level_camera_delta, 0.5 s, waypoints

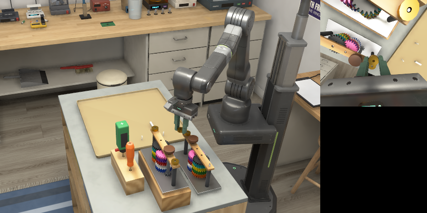R 110 922 1262, 0 100 0, -81 0 59, 24. Base. Camera 1084, 2 55 84, 100 -3 0

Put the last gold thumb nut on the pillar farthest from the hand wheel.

R565493393499434500476 B500500500
